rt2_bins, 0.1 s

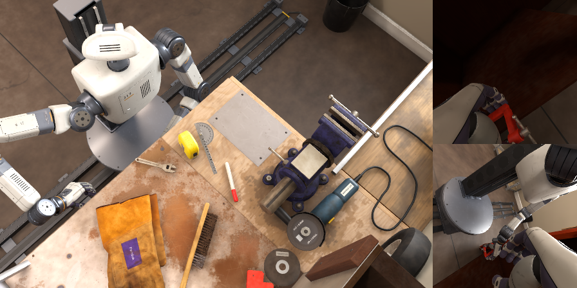R 261 -402 678, 34 23 -91, -51 86 3, 30, tips 15 24 124, 21 69 125, 4 69 125, -12 69 122, -27 72 109. L 357 -39 282, -2 0 -100, -100 2 2, 64, tips 14 -7 124, 21 -86 125, 4 -87 125, -12 -88 122, -27 -83 109. Base. Camera 843 -421 2329, -22 30 -93, 72 70 5

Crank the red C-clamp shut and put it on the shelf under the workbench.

0 128 128 128 128 128 128 175 128 128 128 128 128 128 128 128 128 128 128 128 128 128 128 142 125 120 128 134 128 125 128 128 128 128 128 128 128 128 128 128 128 128 128 128 128 128 128 128
